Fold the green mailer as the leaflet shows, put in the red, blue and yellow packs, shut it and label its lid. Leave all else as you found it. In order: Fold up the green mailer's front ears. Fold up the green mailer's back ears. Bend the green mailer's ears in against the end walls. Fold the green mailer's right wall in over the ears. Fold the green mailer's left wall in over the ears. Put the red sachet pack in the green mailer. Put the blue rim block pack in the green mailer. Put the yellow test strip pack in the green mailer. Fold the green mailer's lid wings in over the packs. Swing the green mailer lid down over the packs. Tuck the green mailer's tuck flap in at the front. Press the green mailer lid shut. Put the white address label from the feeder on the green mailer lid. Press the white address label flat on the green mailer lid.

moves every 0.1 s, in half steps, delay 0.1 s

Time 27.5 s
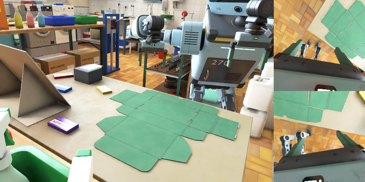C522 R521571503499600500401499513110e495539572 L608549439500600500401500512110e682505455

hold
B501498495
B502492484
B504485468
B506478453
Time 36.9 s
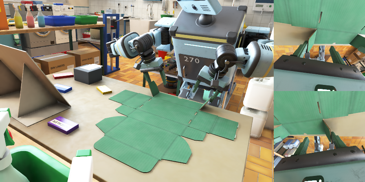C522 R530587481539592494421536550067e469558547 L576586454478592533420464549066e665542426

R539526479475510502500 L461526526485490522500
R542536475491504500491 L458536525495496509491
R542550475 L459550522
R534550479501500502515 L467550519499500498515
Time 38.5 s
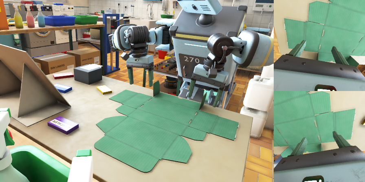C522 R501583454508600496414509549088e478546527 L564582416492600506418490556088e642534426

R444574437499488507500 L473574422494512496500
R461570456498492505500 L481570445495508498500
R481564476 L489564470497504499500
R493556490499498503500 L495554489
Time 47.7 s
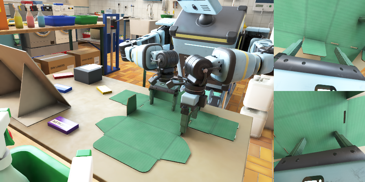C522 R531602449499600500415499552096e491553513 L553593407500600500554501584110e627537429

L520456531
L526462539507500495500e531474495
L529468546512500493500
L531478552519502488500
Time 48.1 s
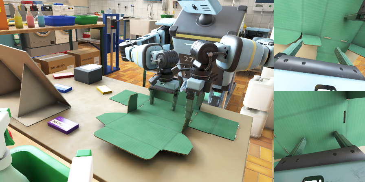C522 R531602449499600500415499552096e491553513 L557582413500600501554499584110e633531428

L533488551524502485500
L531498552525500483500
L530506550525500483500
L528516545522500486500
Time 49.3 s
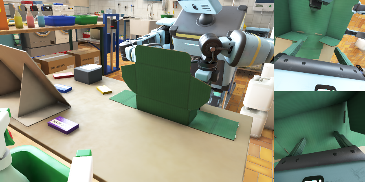C522 R531602449499600500415499552096e491553513 L570580433508599513555485582108e642532426

L485534476494500502482
L485540476496500502500
L486544482494500502478
L486546482493500503500
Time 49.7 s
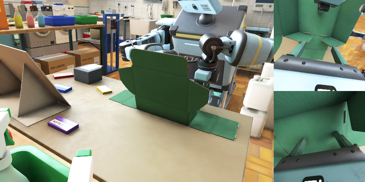C522 R531602449499600500415499552096e491553513 L568580429504600508555491583085e641532426

L487544484494500501467
L490542487
L494534492499500498500
hold
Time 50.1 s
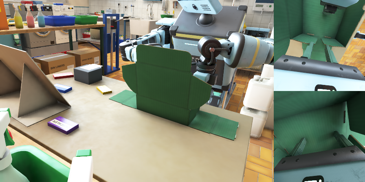C522 R531602449499600500415499552096e491553513 L565583427502600503555497583034e641533426

R499522498501500497464 L497526493502500499500
R499490498
R502452499501502497500 L497526493
R501402497e497446493
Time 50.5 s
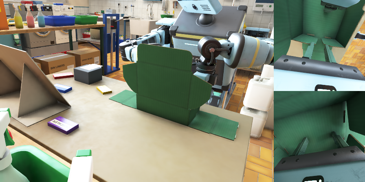C522 R531601449499600501415499552073e491553513 L565583427501600503555497583034e641533426

R494384502499502498460e492430497
R463404520500502500460e468428522
R429436542500502500460e446448547
R405466557500502500468e430460574
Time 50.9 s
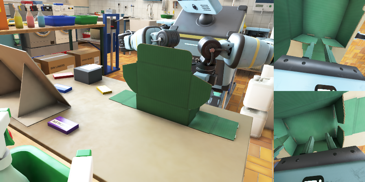C522 R526578452499600500416500554024e485538518 L565583427501600503556497583035e641533426

R394488563e430474585
R392494567502500499500e434490594
R392500567e443500595
R395514565501500497500e451512598
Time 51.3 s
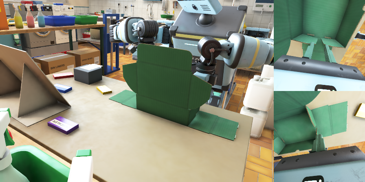C522 R507574466500600499416500554000e473534533 L565583427501600503556497583035e641533426

R401532563498500494500e458522599
R413556560493500490500e465532605
R425576554493500488500e475538598
R442576543493500488500e486542583
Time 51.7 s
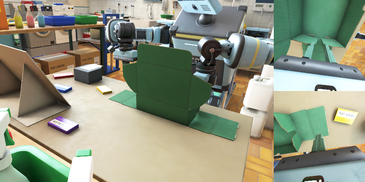C522 R484583483505600496416507554000e463541561 L565583427501600503556497583035e641533426

R457568532495500489500
R477540517
R491514504499502498500
hold
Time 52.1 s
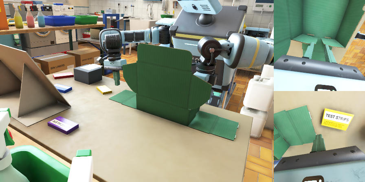C522 R477594489511599492417514554000e463546569 L565583427501600503555497583035e641533426

hold
hold
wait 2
R499504494
hold
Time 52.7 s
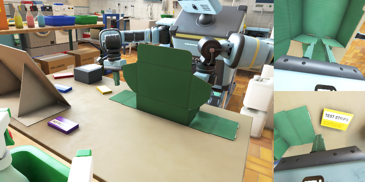C522 R477594489511599492417514554000e463546569 L565583427501600503555497583035e641533426

R498504494
hold
hold
L499526494501500497482
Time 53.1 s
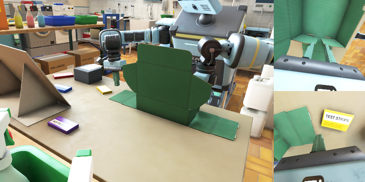C522 R477594489511599492417514554000e463546569 L565583427501600503555497583035e641533426

hold
hold
hold
hold
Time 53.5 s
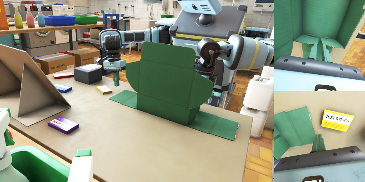C522 R477594489511599492417514554000e463546569 L565585427502600503556497583016e641534426

hold
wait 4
R493520488500496500500 L506516493
R487536480 L510516489
R494538481 L512516488
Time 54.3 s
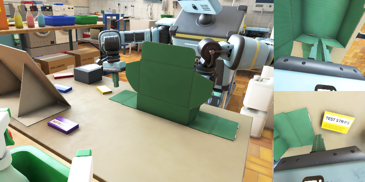C522 R475597487511599493416514553000e463546568 L566585426502600503556497583016e641534426

R505526487498498496500 L511516491
R512512482490498482500 L508514492
R515498474481500467500
R514488472472500451500
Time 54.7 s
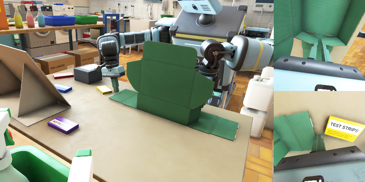C522 R477601483520597488417524551000e463549566 L568585425502600503556497583017e643534426

R511476471466500443500 L499512498
R511460471467502444500e501516522 L496512500
R513446470473502453500 L491512504e492496501
R519440472482500469500 L487512506e486494502
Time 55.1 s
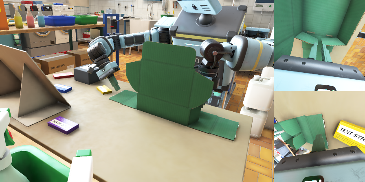C522 R480593476557574464438567539000e464554571 L567585425502600503555497583016e643534426

R523442473490500482510 L487512506e487502501
R530452474494500492509 L490514502
R536460473496500495527 L492516501500498500497
R545470472498500494500
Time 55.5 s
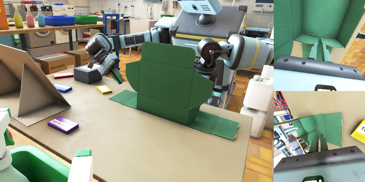C522 R486582471563566460444575535018e464553568 L565585426501600503555497583014e641533426

R548482470498500494535 L497514497
R554494468498500494500
R560504463497500493537 L496514495
R576512454496500491500e511514460 L498514496
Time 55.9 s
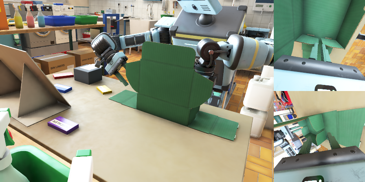C522 R498580463566562459447578533067e465555562 L564585426501600503555497584012e640533426

R587514449497500493524
R577508456499500498500
R556506467504500509500
R533514481509506531500
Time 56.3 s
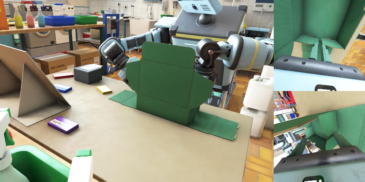C522 R513581454568561458449579532091e467557554 L564585426501600503555497584012e640533426

R518524490514514553492
R506534498514518563500
R498540501509518566480e510448458
R492544501502516565500e512460462
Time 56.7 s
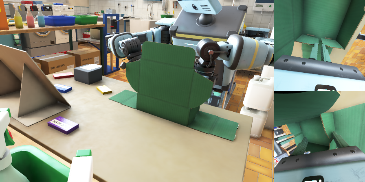C522 R516588452529587461424546547070e469546544 L564585426501600503555497584012e640533426

R488544503497512563488e515474463
R487542506494510557500
R487536506494508551487
R485524505500504539500
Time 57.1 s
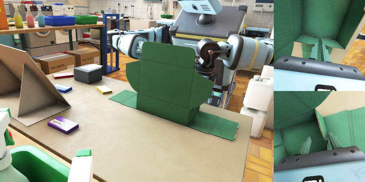C522 R514596454487590458416512552045e472543536 L564585426501600503555497584012e640533426

R483512507505500526486
R483502507504500514500
R487498506502500506481
R493498503
